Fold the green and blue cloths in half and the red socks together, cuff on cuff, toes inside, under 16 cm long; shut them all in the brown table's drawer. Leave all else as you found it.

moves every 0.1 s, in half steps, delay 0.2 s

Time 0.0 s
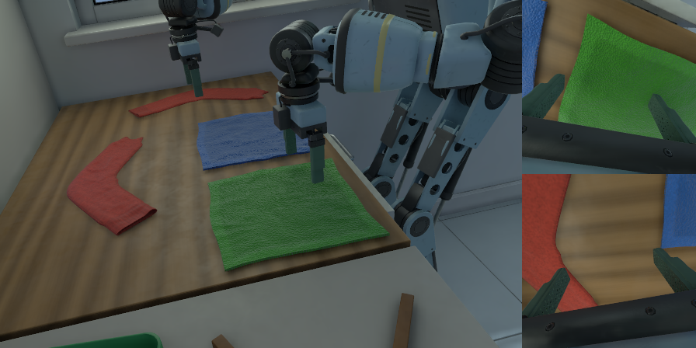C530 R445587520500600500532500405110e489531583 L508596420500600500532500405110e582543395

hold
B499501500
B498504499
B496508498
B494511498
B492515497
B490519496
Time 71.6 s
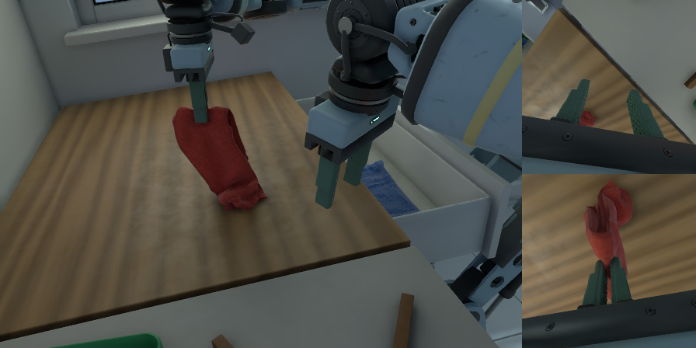C530 R467568418494600500498500400007e495531489 L516573361485598514431500428050e578542304

R498558561
R498558561
R498558561
R498556558
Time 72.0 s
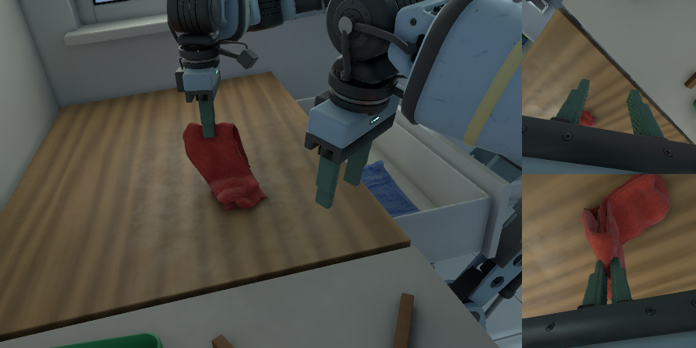C530 R466581431494600500498500400007e494540503 L516573361485598514431500428050e578542304

R500550555e505520554
R499544552
R498536547
R498532539
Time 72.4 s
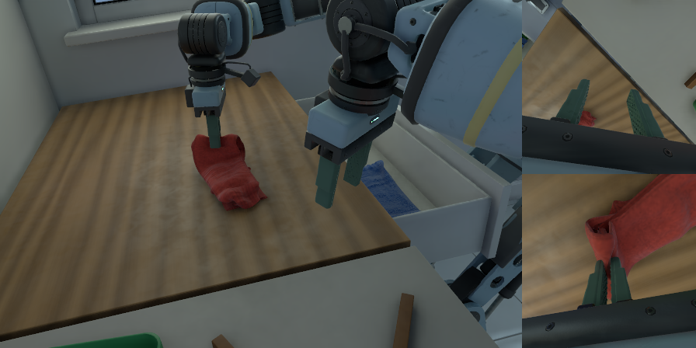C530 R466592444494600500498500400007e495545516 L516573361485598514431500428050e578541304

R500522529
R501514517
R499506509
hold
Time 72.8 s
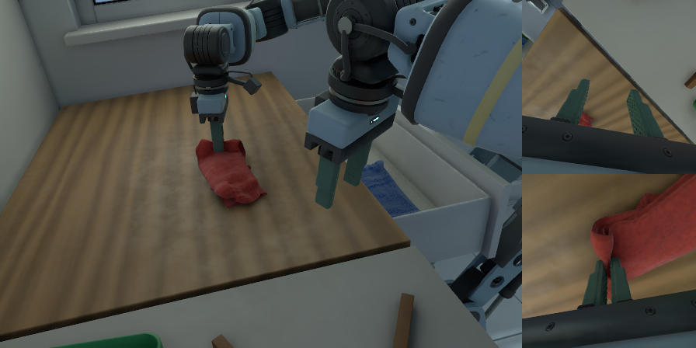C530 R465598450494600500498500400007e496548522 L516573361485598514431500428050e578541304

hold
hold
R500498500500500500538
R500496500
R500492500
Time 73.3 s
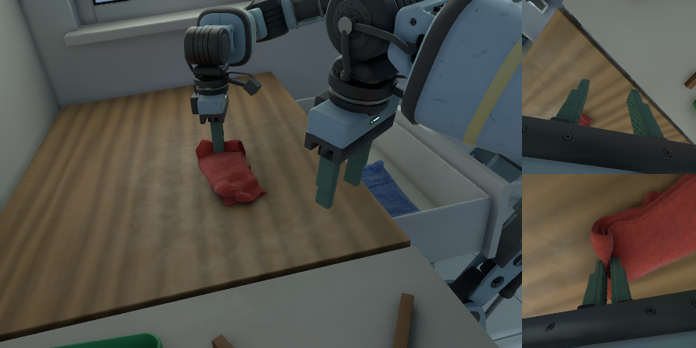C530 R465598451494600500498500400011e497548522 L516573361485598514431500428050e578541304

R500488500
R501482498
R502472494500500500521
R505454484499496497500
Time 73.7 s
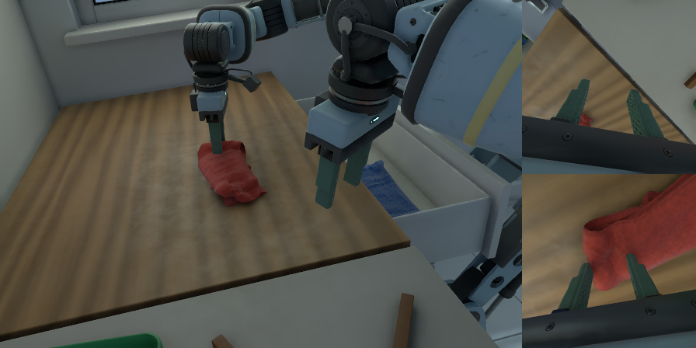C530 R465595451494600500498500400045e496547522 L516573361485598514431500428050e578541304

R512438474499490497500
R529436464502480497500
R544442455502468497500e491466463
R553450451502460494500e493466464
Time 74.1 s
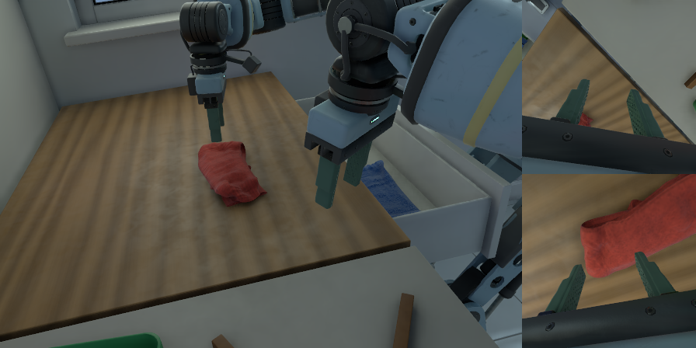C530 R469583445496600500506500400066e495542518 L516573361485598514431500428050e578541304

R556456455502460494500e494456465
R544468466501468496500e497462476
R529480478499480497500
R514492490499490497500
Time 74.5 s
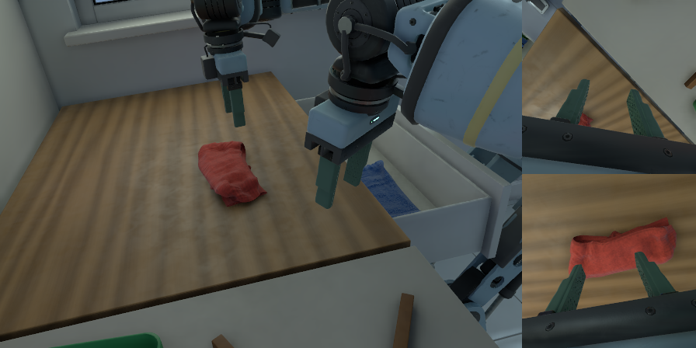C530 R480574436499600500533500406066e493533511 L516573361485598514431500428050e578542304

hold
hold
hold
R498508499
R497518498500502500500
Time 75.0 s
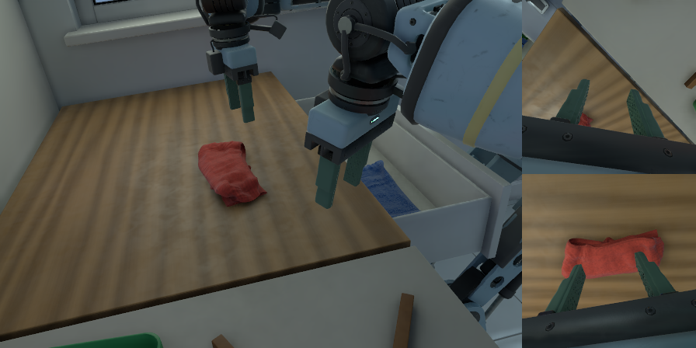C530 R482573435500600500538500407066e493533509 L516573361485598514431500428050e578542304

R492532497
R486544496500504500500
R482554495500506500500
R482560495502506501500
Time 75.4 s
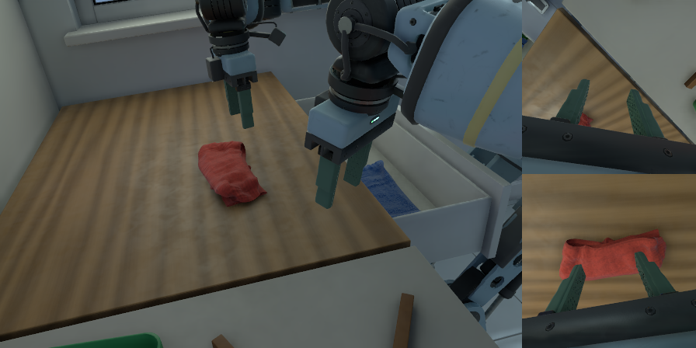C530 R480578434501600500537500407066e493536509 L516573361485598514431500428050e578542304

R483562493502506501500
R481560492500504500500
R480560494499504502500
R482556495499506502500
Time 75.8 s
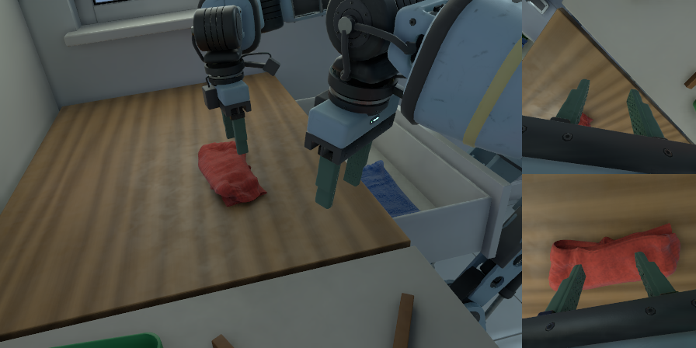C530 R476591433501600501532501405066e494543507 L516573361485598514431500428050e578542304

R486538496
R491516496500504500500
R494506498
hold
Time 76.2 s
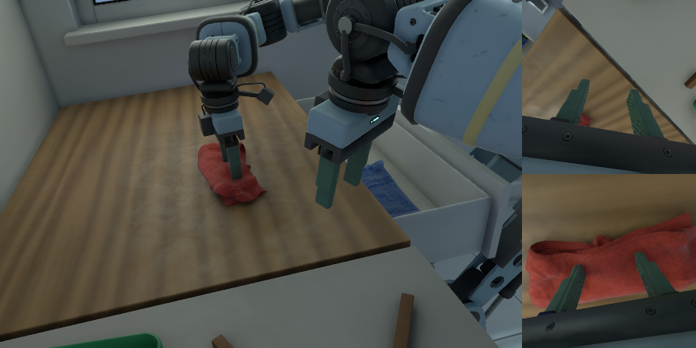C530 R473601432500600500529500404066e495547505 L516573361485598514431500428050e578542304

hold
hold
R497506501
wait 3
R499504497500500500460
R501504496500500500490
R499506497500500500490
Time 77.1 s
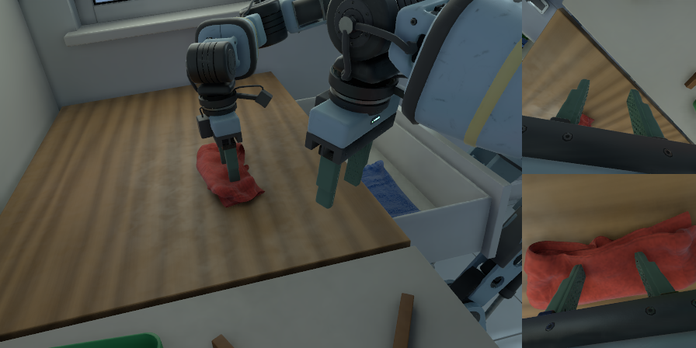C530 R472601431500600501528500404065e495548505 L516573361485598514431500428050e578542304

R500506500500500500490
R502504501500500500490
R502504501500500500490
R500506500500500500490
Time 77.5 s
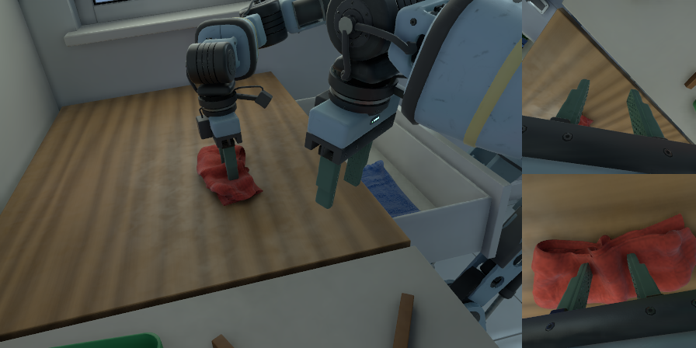C530 R472601431500600501528501404044e495548504 L516573361485598514431500428050e578542304

R500506500500500500490
R500504500500500500490
R500504500500500500490
R500506500500500500490
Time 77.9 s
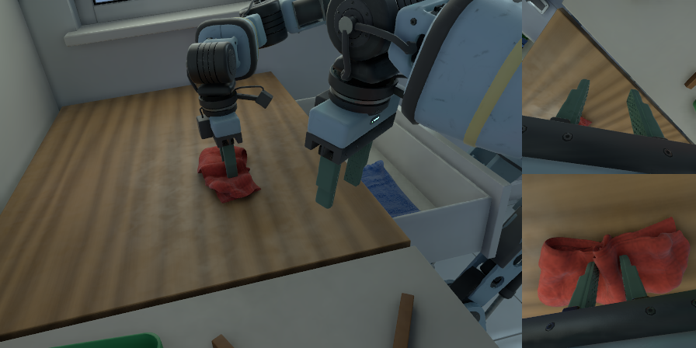C530 R472601431500600501528501404026e495547504 L516573361485598514431500428050e578542304

R502506501500500500490
R502502501498500499491
R500490500499500497493
R500474500501500498493
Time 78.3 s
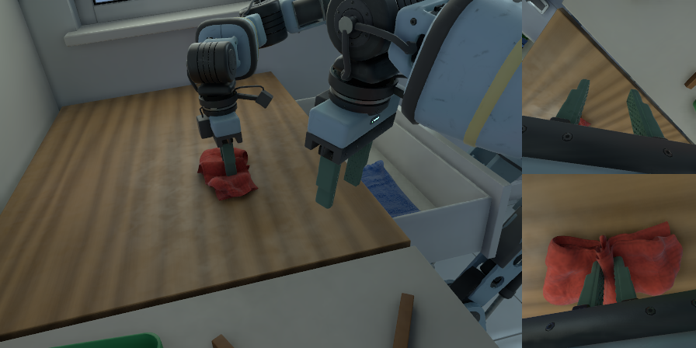C530 R472601431499600500528501404013e495547505 L516573361485598514431500428050e578542304

R500450500500500500494
R501430503500500500494
R499422502500500500494
R499422502e496454499
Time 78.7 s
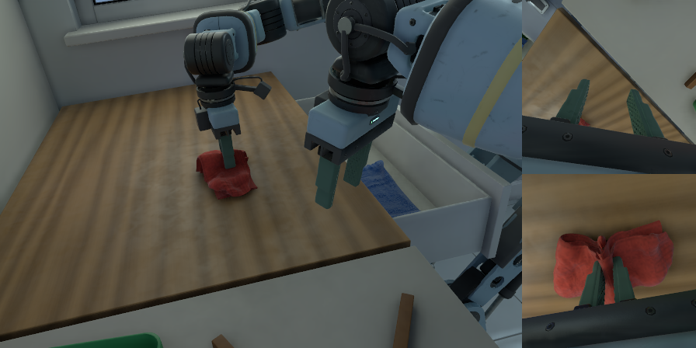C530 R472593431500600500528500404011e494543505 L516573361485598514431500428050e578542304

R499424502
R499434502
R500454500
R500472500
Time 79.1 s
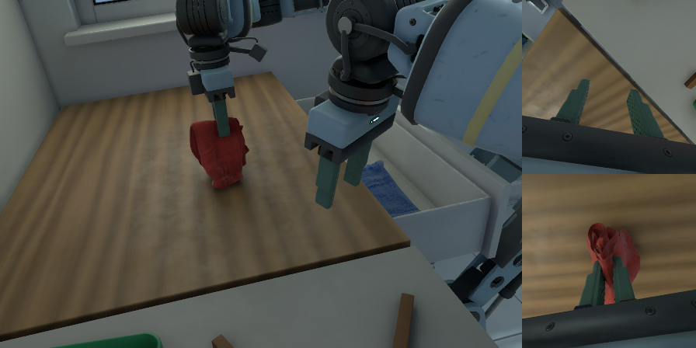C530 R472576432500600500528500404011e493534504 L516573361485598514431500428050e578542304

R500488500
hold
hold
B499500500
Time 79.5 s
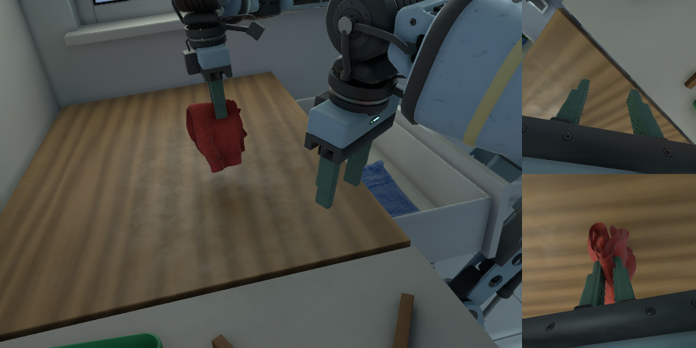C530 R472571432500600500528500404011e493532504 L516573361485598514431500428050e578542304

B492501500
R500500500 B480503500
B467505500
B455507500
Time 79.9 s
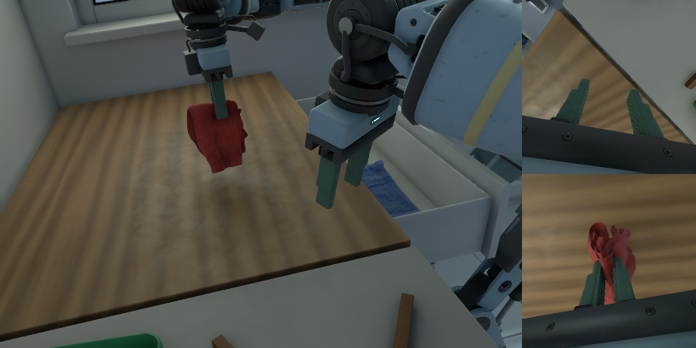C530 R474571432501600500528500404011e497532504 L517573362486598514431500428050e582542304

B446508500
B442508501
B441509501
B443509500
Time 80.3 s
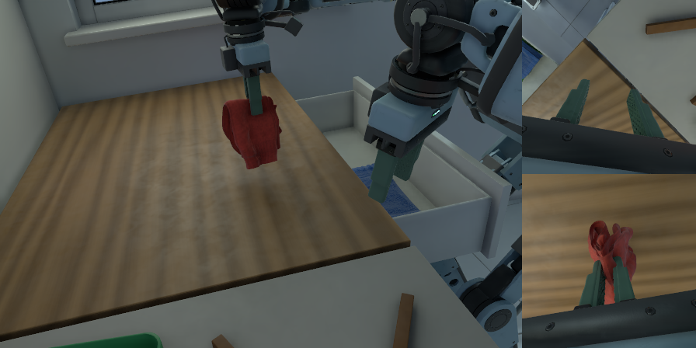C530 R495571433501600500528500404011e520532505 L539573363485598514431500428050e605542305

B449508500
B458506500
B470504500
B484502500
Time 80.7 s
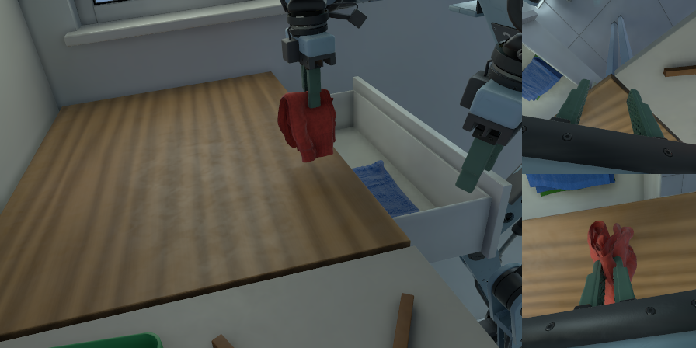C530 R520570434500600500529500404011e543532506 L564573364485598514431500427050e628542306

hold
hold
hold
hold
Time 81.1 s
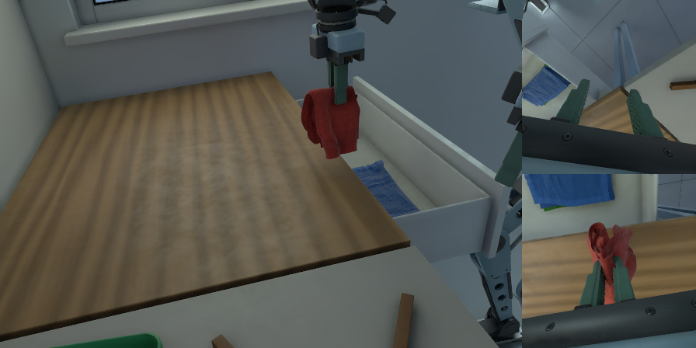C530 R526571434500600500529500404011e547532506 L570573364485598514431500428050e632542307

hold
hold
hold
hold
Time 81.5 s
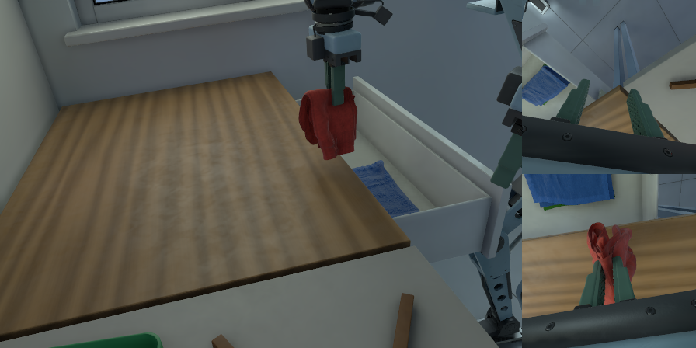C530 R526571434500600500529500404011e547532506 L569573364485598514431500428050e632542307

hold
hold
hold
hold
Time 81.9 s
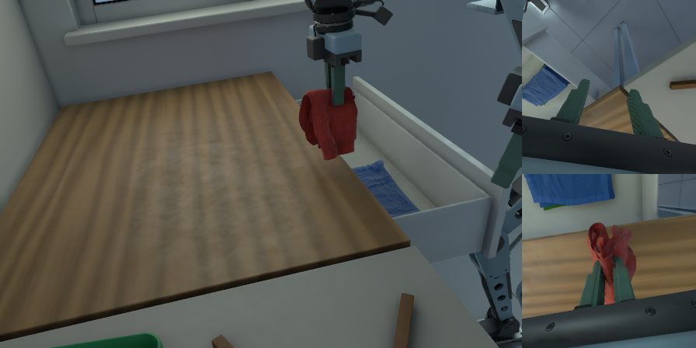C530 R526571434500600500529500404011e547532506 L569573364485598514431500428050e632542307

hold
R505504515 L501502510500502500470
R511510534498502499500 L499504523500506500500
R517516561 L499508542499510502500
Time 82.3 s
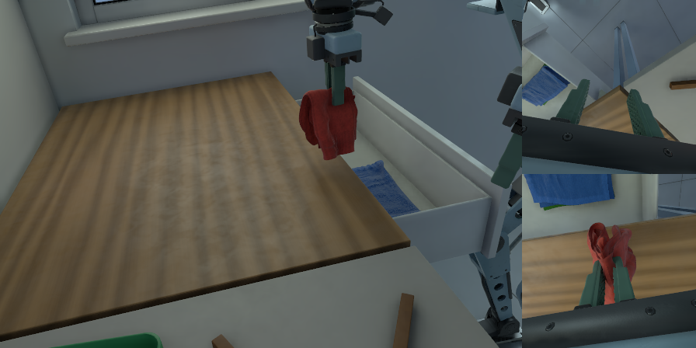C530 R526571435500600500529500404011e547533508 L569573365485598514431500428045e631542307

R523522582497504498500 L497512555498512503500
R527526594497504498500 L499514564499514502500
R531528599497504498500 L498514565499514502500
R531528599496504499500e534518608 L498516568499514502500
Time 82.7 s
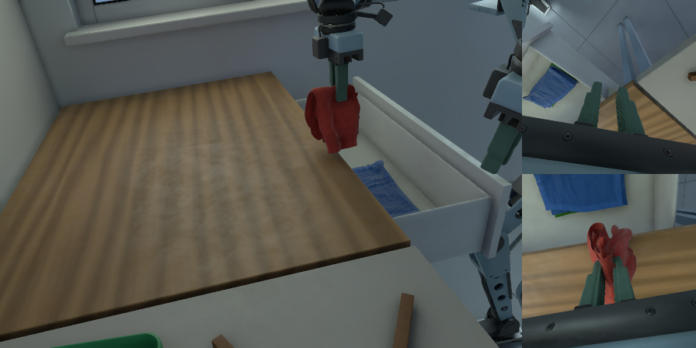C530 R530576452501600498526498404011e548538526 L569575376485598514425498434020e623545310

R531528599496504499500e542514607 L498516568498514503500
R528530600497504498500e548510601 L498514568498516503500
R527534597495504497500 L498516568499518502500
R526544589495504497500 L502520573498518503500
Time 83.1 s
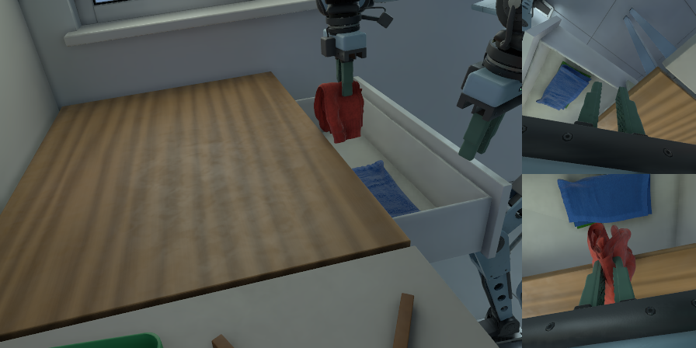C530 R537582474501600495523495403011e557541550 L568579391485598515418496443020e611549318

R522558576492504497500 L507522581497520505500
R517574566492504497500 L509526588494524506500e439514560
R514584559489504498500 L512530591494526506500
R512588551489502498500 L516530589494524506500
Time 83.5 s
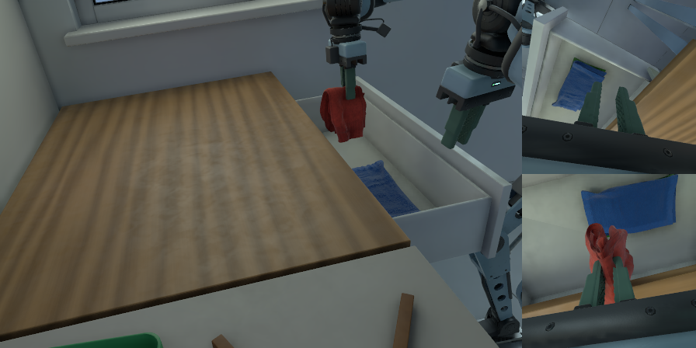C530 R542595491503599489521489403011e571545567 L570584408484598514410491457020e598553329

R509588544487502498500 L519528587496522507500
R505586532483502496500 L522524579496518507500
R503584521481502497500 L525522574497516505500
R499578516479502498500 L529520569499512504500
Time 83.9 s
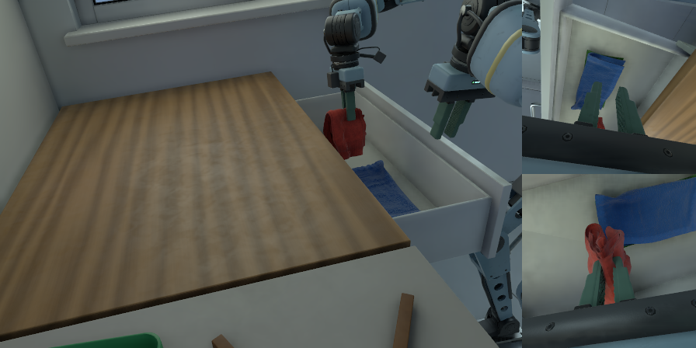C530 R544614501505598479519479404011e583549576 L574590427482597513405486473020e586557346

R496570517478502497500 L532516564499508504500e475508560
R495558526479502496500 L531514559499506504500e473484556
R494546534479500496500 L531512554499504504500e474480555
R493538541476500496500 L530510549501502503500e481494554
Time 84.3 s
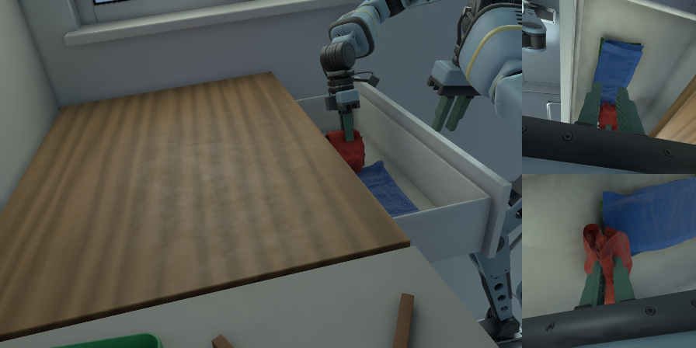C530 R543630505507593464517463409011e588552578 L580594442479597513404482481020e580557360

R490532544476502496500 L527510542501500503500
R489528546481502497500 L518506531
R490526544482500498500 L510504518
R491524542484500499500e503506499 L506502506
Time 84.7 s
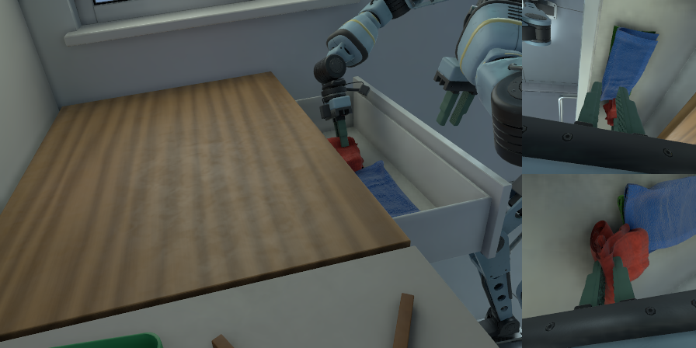C530 R541638515510585449516448416011e592554580 L586596451477596513404480481020e577557371

R492520538487500498500
R494516527491500499500 L500500500
R498512518494500498500
R499504509
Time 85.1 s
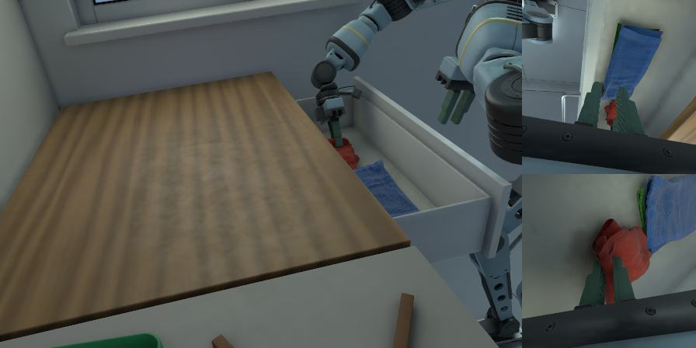C530 R539642523511580441515440422011e593556580 L586596452477596513404480481020e577557372

hold
hold
R500498500500498500534
hold
R499494502
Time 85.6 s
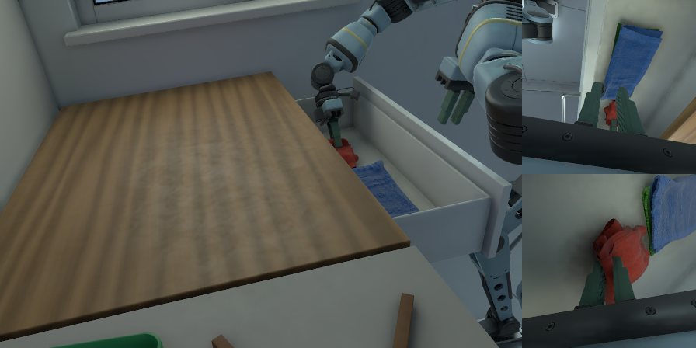C530 R539643524511579440515439422011e593556580 L586596452477596513404480481020e577557372

R499490502
R499488502
R499486504
R498474511
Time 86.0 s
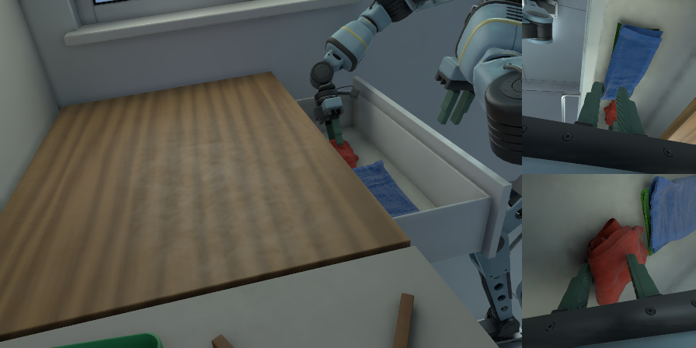C530 R539641524512579440516439423045e593555581 L586596452477596513404480481020e577557372

R496462517
R497448519503500499500
R499436516509500501500
R503426502519500503500
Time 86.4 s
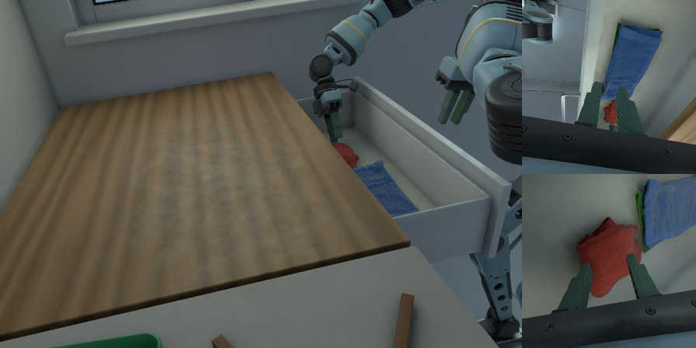C530 R539635527512579440515439422045e595551583 L586596452477596513404480481020e577557372

R509418487530500505500
R511412476537498505500
R513408470543498507500
R513412470543500507500
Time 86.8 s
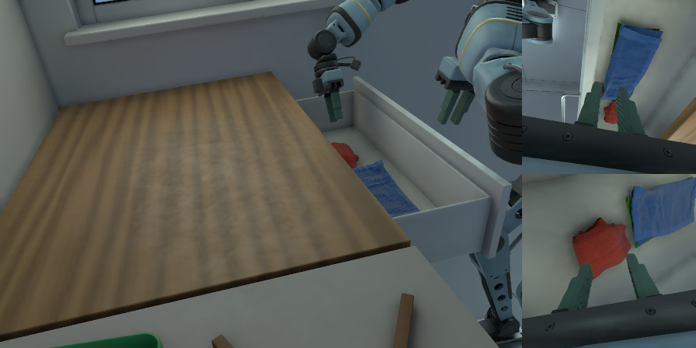C530 R540618526509589455517454413045e598542586 L586596452477596513404480481020e577557372

R510420473541500507500
R506440480530500505500
R504460486519500503500
R503482492
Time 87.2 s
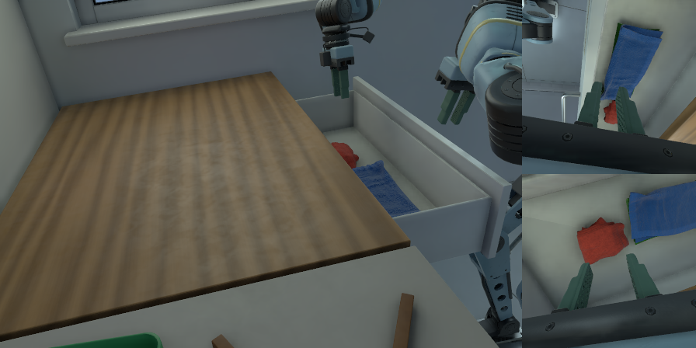C530 R542599520503599485520485403045e593541584 L586596452477596513404480481020e577557372

R501496498503500499500
R500500500
hold
L502500501499500502480
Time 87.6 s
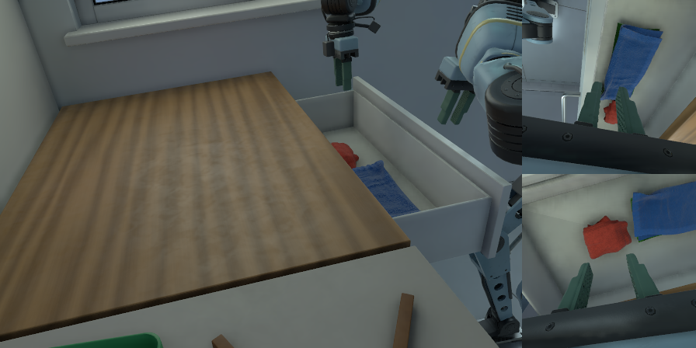C530 R543595519502600492519491402045e591541583 L586596452477596513404480481020e577557372

L510504511e493486514
L523510523501500503500e487476530
Re500492500 L539522540499500504500e490492556
L548532551498502506500
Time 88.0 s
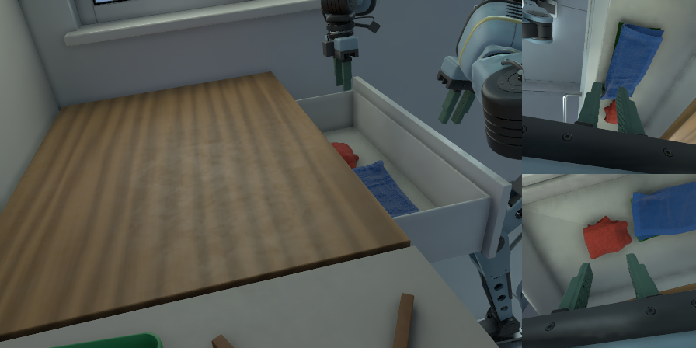C530 R543595519502600491519491402045e591541583 L589597454476596513404478481020e576555375

L541544551498502506500
L527556546499500504500
L505562537501500503500
L486562525501500503500
